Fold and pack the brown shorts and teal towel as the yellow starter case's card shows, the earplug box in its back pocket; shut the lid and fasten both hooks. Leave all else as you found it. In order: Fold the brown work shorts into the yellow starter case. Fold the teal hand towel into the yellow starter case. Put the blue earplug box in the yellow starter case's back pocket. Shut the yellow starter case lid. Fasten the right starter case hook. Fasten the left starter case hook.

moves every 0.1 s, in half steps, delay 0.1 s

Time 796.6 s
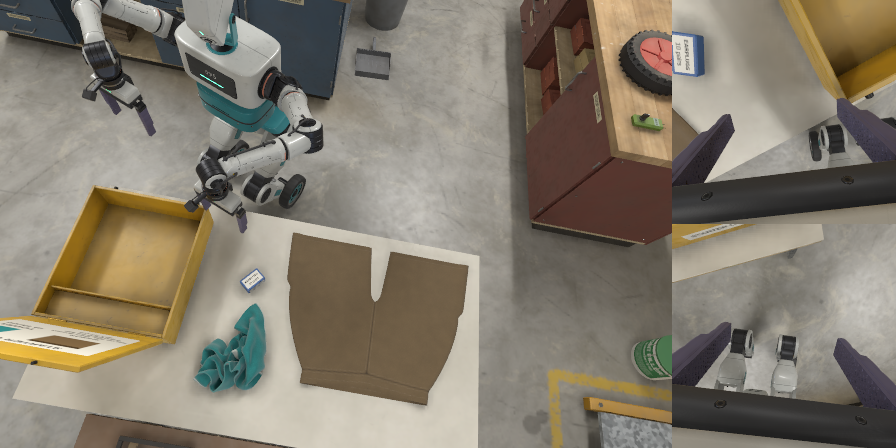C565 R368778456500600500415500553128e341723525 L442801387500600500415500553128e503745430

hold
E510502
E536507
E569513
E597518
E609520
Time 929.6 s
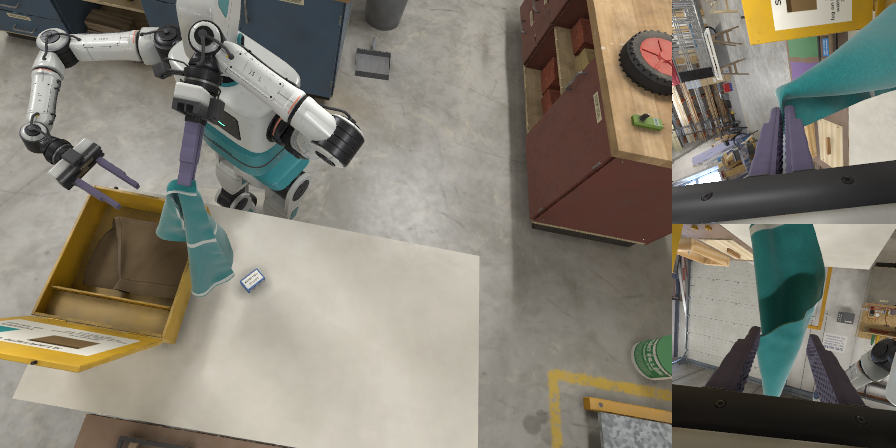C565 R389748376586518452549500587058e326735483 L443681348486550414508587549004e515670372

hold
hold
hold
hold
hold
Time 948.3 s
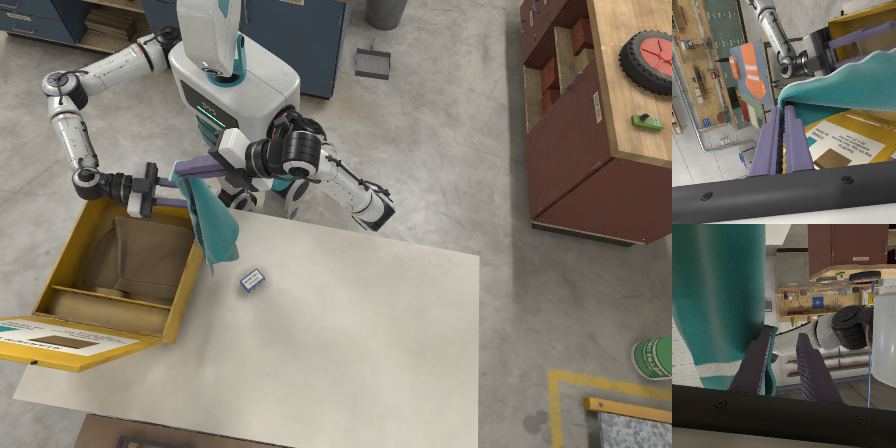C565 R442738373598517501502480598032e344729440 L439681356415550514549587492004e539709355

R506502499
hold
R500500500
hold
hold
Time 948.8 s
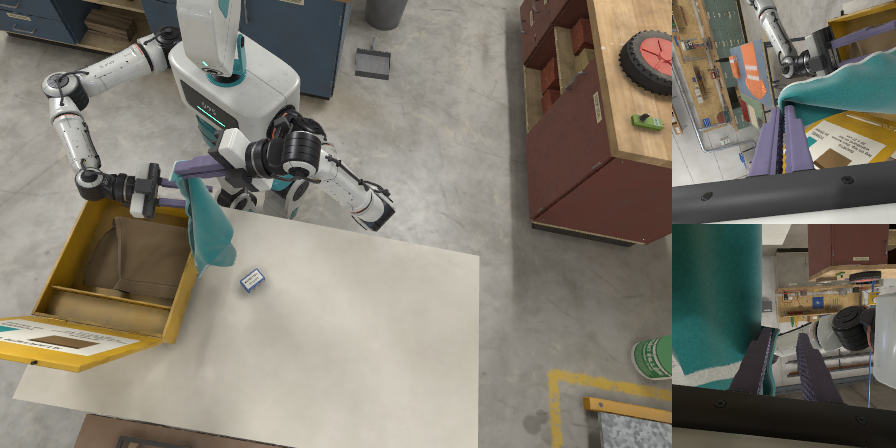C565 R443738373598517501502480598032e344729439 L439681356415550514549587492004e539709355

hold
R500500500
hold
hold
hold
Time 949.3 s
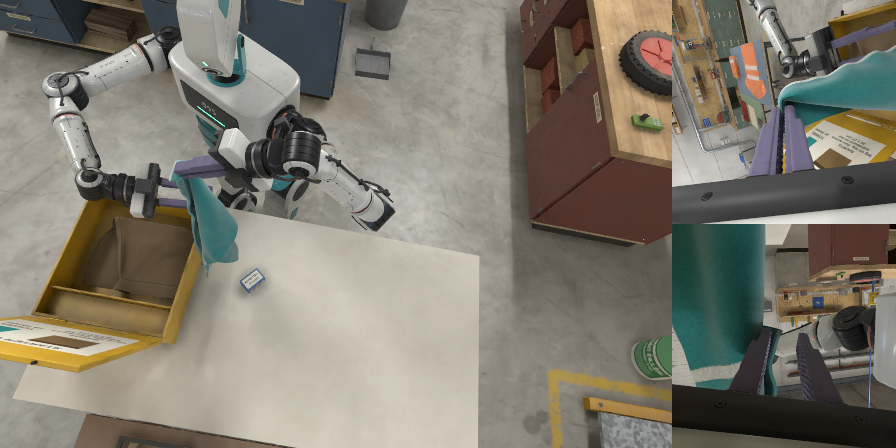C565 R443738372598517501502480598032e344729439 L439681356415550514549587492004e539709355

hold
hold
hold
hold
hold
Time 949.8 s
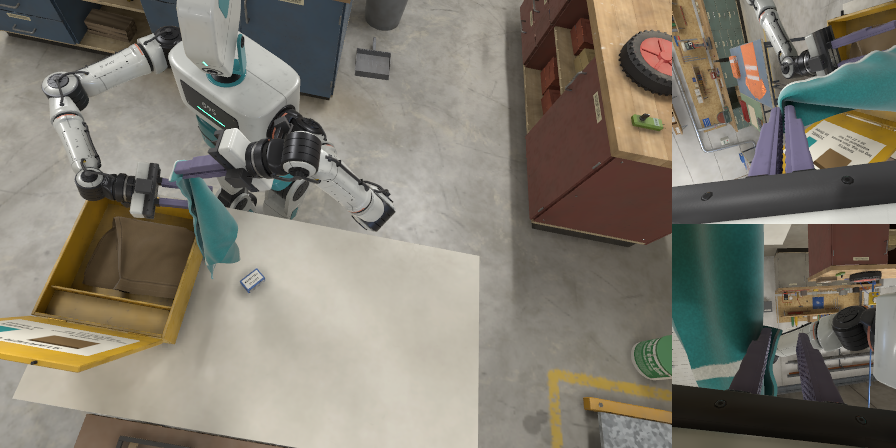C565 R443738372598517501502480598032e344729439 L439681356415550514549587492004e539709355

hold
hold
hold
hold
hold
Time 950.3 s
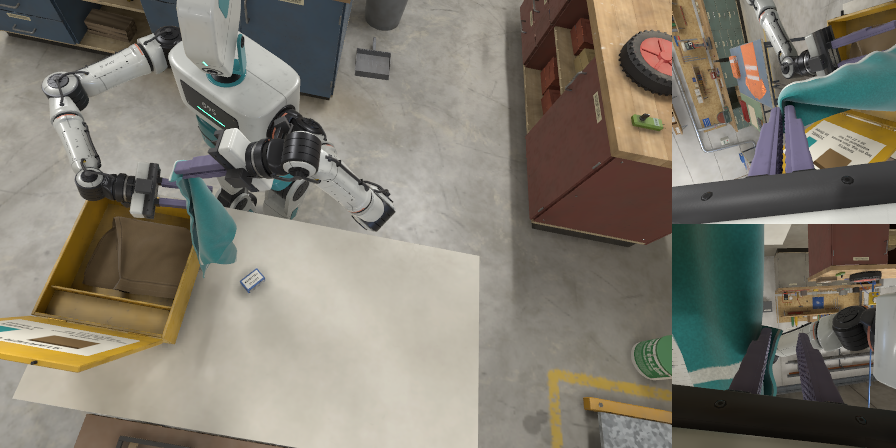C565 R443738372598517501502480598032e344729439 L439681356415550514549587492004e539709355

hold
hold
hold
hold
hold
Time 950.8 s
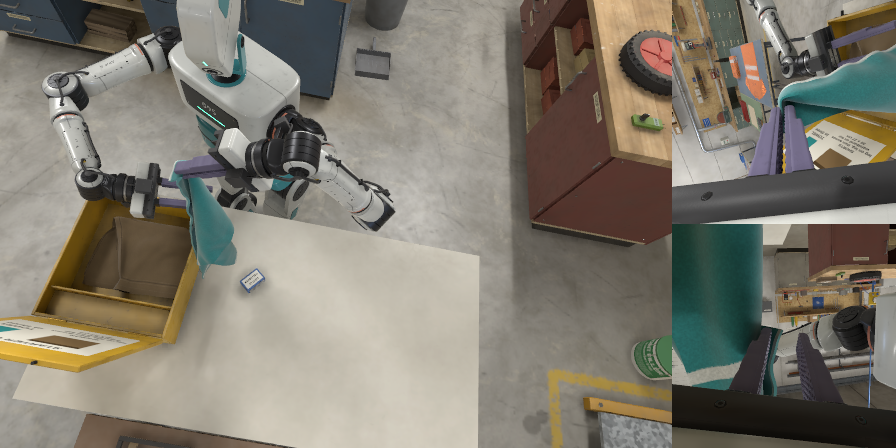C565 R443738372598517501502480598032e344729439 L439681356415550514549587492004e539709355

hold
hold
hold
hold
hold
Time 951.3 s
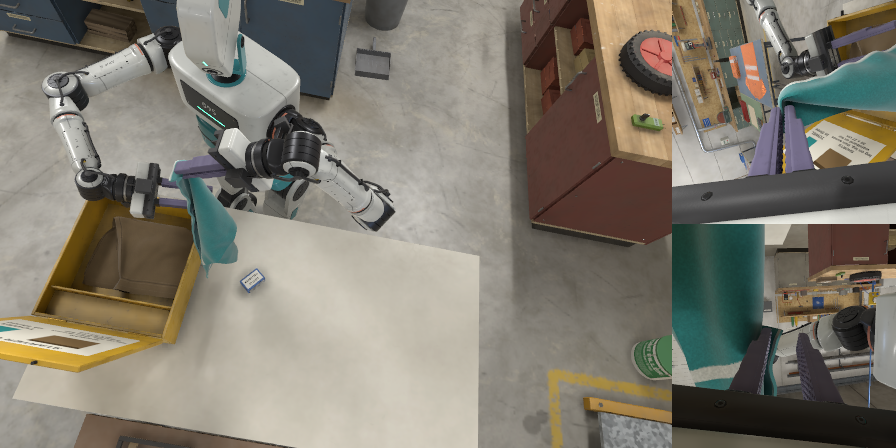C565 R443738372598517501502480598032e344729439 L439681356415550514549587492004e539709355

hold
hold
hold
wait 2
R502500500500502500500
R504500499500504500500
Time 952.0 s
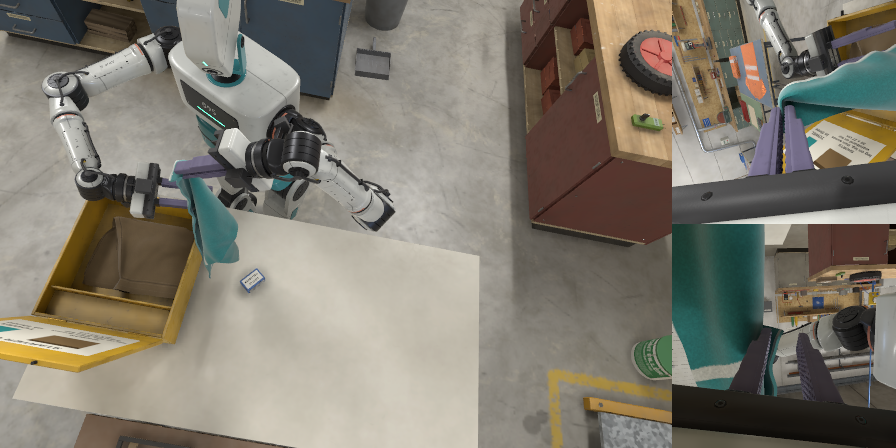C565 R443738372598517501502480598032e344729439 L439681356415550514549587492004e539709355

R506500499500508500500
R508500497500510500500
R508502497500512500500
R510502497500514500500
R510500497500514500500
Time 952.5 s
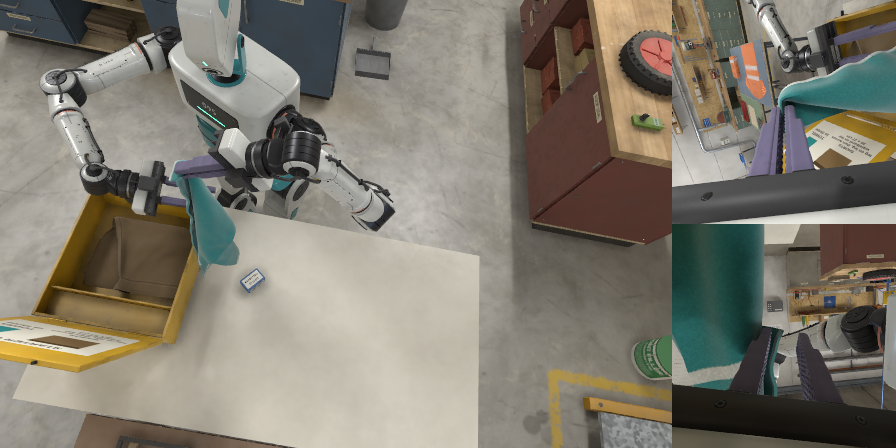C565 R445739372598517493510480597032e342729442 L439681356415550514549587492004e539709355

R510502497500512500500
R510502497500514500500
R510502497500514500500
R508500497500514500500
R510500497500514500500
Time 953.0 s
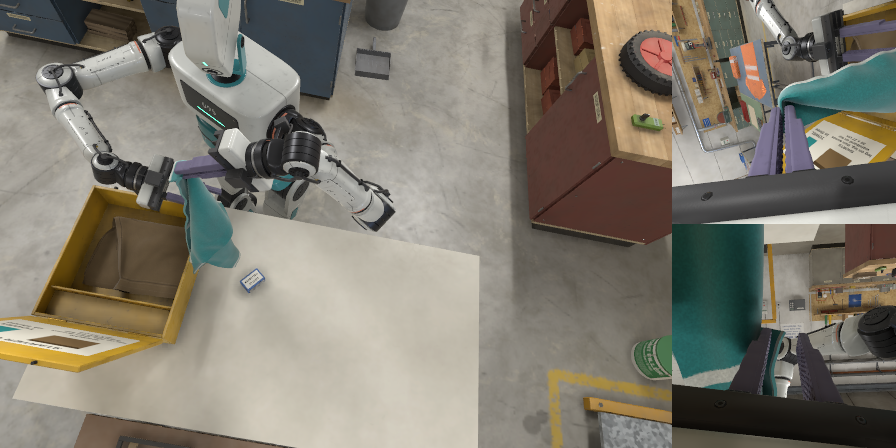C565 R448739371597517480523480595032e339728446 L439681356415550514549587492004e539709355

R509502495500514500500
R508502497500512500500
R508502497500512500500
R510500497500514500500
R508500497500512500500
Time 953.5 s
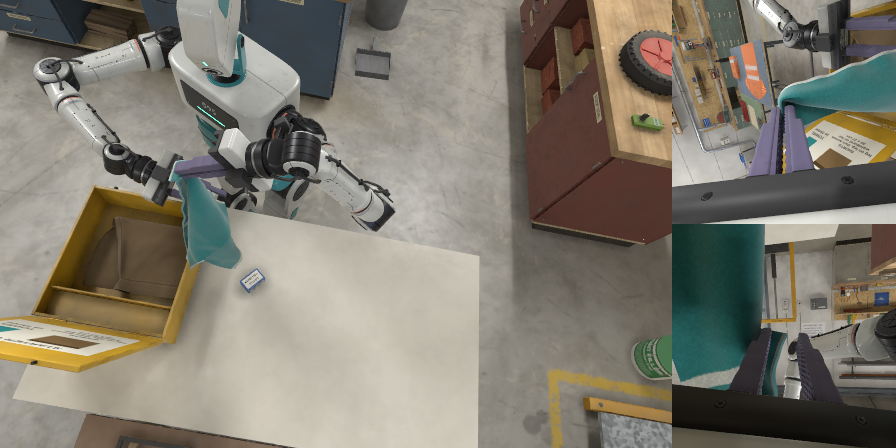C565 R450739370593517468535480591032e338726448 L439681356415550514549587492004e539709355

R506500499500510500500
R504502499500508500500
R504500497500506500500
R502500498
hold
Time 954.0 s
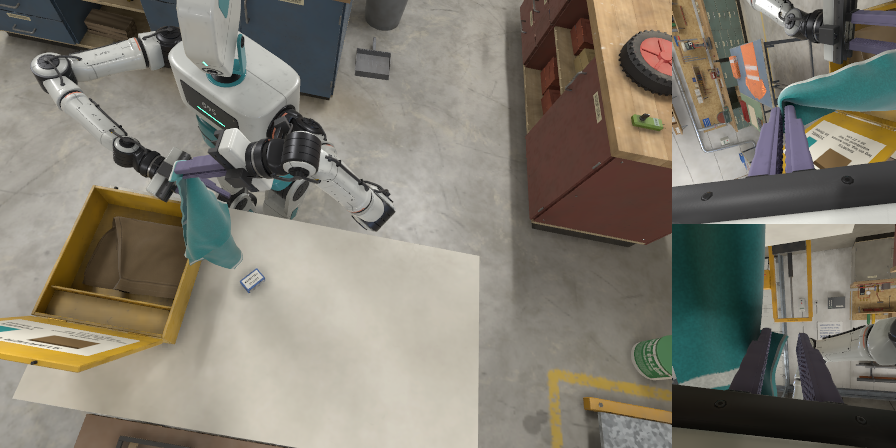C565 R452739369590517460543480588032e337723449 L439681356415550514549587492004e539709355

hold
hold
hold
hold
hold
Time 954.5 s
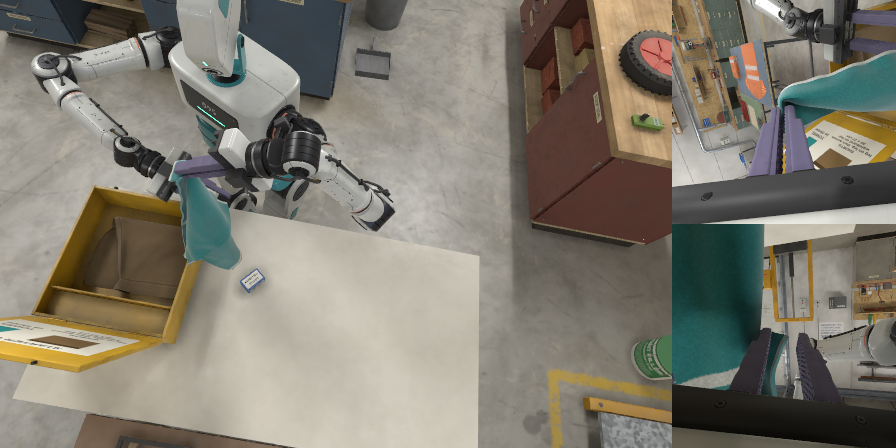C565 R452740369590517460543480588032e337723449 L439681356415550514549587492004e539709355

hold
hold
hold
hold
hold
hold
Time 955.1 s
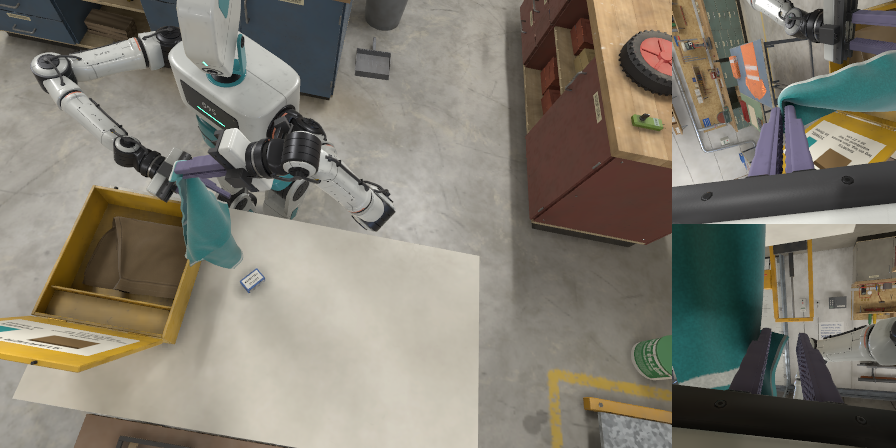C565 R452740369590517460543480588032e337723449 L439681356415550514549587492004e539709355

hold
hold
hold
hold
hold
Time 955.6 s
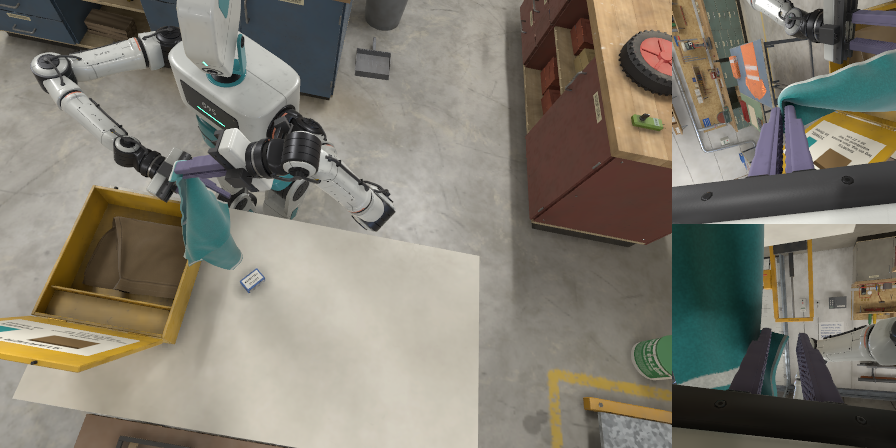C565 R452740369590517460543480588032e337723449 L439681356415550514549587492004e539709355

hold
hold
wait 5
R498502502500498500500
R497506505500496500500
R495510507500494500500
